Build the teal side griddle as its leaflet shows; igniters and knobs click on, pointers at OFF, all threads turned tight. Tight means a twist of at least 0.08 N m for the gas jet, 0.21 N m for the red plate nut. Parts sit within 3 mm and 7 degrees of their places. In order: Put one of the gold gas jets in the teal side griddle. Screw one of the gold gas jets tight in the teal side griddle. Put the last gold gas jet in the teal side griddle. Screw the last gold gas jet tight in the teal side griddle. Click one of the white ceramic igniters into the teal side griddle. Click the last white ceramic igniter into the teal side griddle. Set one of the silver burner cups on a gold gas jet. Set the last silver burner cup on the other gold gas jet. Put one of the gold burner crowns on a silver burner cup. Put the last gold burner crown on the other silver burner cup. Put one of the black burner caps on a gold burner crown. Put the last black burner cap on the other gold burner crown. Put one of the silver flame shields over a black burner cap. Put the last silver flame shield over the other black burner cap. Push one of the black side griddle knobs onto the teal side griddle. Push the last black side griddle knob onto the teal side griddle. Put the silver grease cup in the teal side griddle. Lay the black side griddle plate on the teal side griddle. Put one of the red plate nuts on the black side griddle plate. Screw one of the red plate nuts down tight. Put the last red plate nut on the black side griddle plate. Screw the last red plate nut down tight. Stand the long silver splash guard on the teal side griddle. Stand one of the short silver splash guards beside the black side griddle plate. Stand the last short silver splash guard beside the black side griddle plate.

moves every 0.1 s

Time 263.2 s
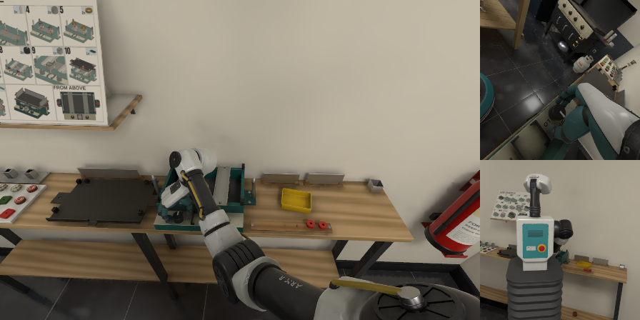C541 R447651356501600499406501465045t514517624i524578625m506578625r490540562l479540557e498614297 E472540

Rr500501503l500500505
Rr500500502l501499504
hold
hold
R500487499t500496499i500505500m500505500
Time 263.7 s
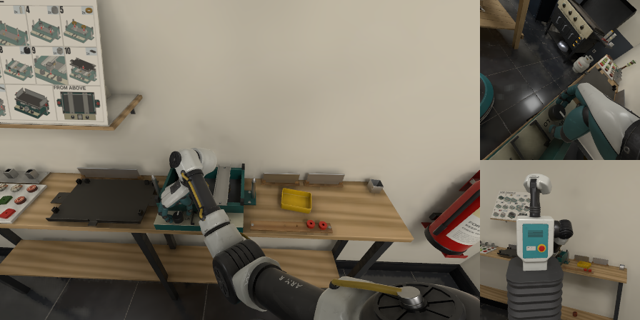C541 R447651356501600499406501465045t515517625i523576625m506577625r490540566l479538562e498614297 E472540

R503473500500501499500
R513461506501502500500t500497500l500500499
R525461511502502500500i500501500m500501500l500500498
R538469517503503501500
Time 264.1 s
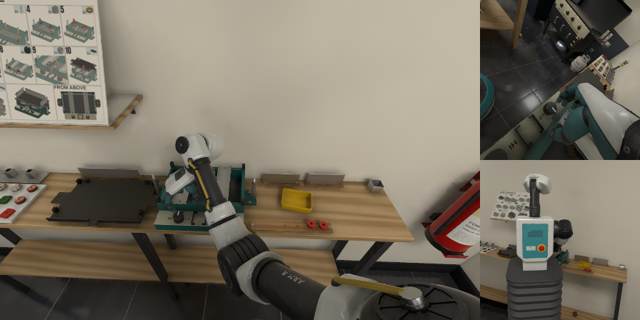C541 R455637359501600501405501468053t514513624i524581625m506581625r490540566l479539561e501613299 E472540

R544479520504504501500
R548487522504505501500l500500499
R548488522504505501500
R548488522504504501500
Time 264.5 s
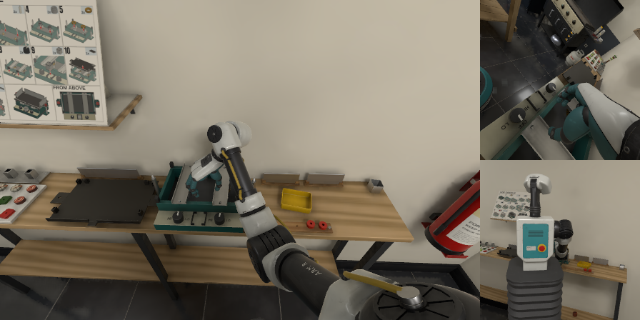C541 R473632369500600506403501474053t514513624i524581625m506581625r490540566l479539560e516615306 E472540

R547488522505504501500
R547488522505504501500
R548488522504505501500
R548488522504505501500
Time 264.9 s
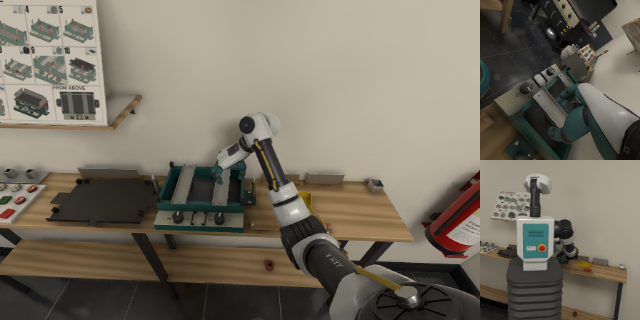C541 R493627378499599512402501480053t514513624i524581625m506581625r490540566l479539560e535613311 E472540

R548488522505505501500
R547488522505504501500
R546489521504504501500
R535496516503503501500
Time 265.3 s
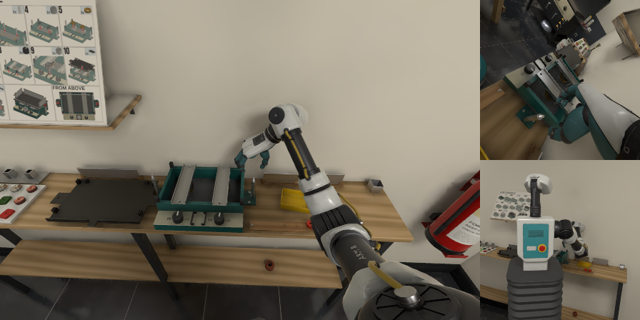C541 R511624387498598518401501486053t514513624i524581625m506581625r490540566l479539560e552607314 E472540

R523503510503502500500
R511505504
R503501501501501500500
hold
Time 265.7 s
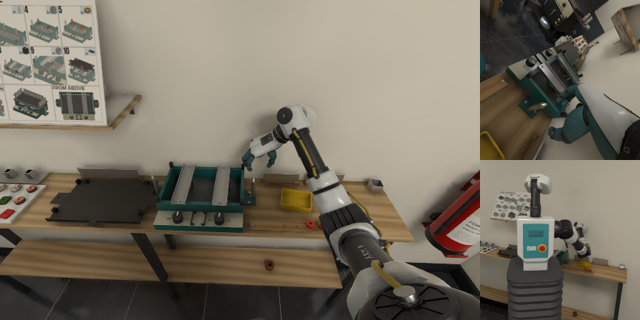C541 R516625390498598520401501488053t514513624i524581625m506581625r490540566l479539560e557605314 E472540

hold
R500498498
B500499499
B498495497
B497489495
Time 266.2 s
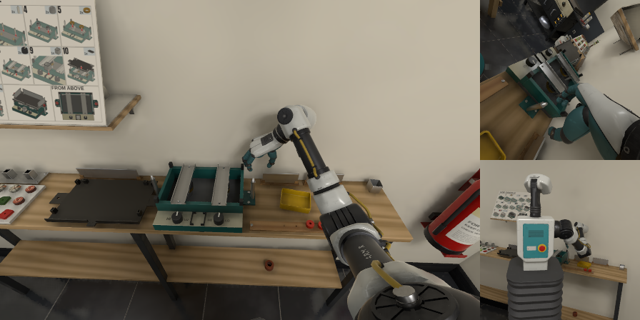C541 R516625390498598520401501488053t514513624i524581625m506581625r490540566l479539560e558605314 E472540

B495483492
B494478489
B492473487
B491468485
